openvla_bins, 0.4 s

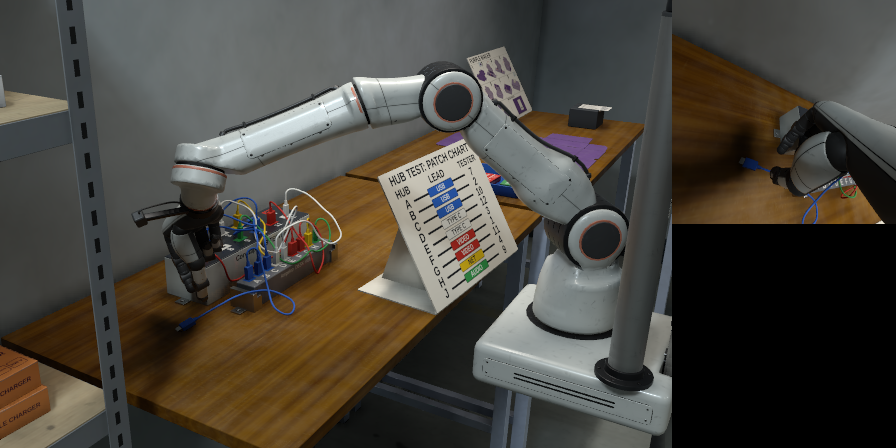R -262 117 1391, 15 91 38, -49 -26 83, 11, tips 21 43 177, 26 89 178, 6 62 106, -14 57 93, -30 55 85. Base. Camera 1560, 1 -93 -36

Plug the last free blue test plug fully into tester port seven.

131 140 132 116 132 154 22 128 128 128 129 127 128 128 128 128 128 128 128 128 128 128 128 128 128
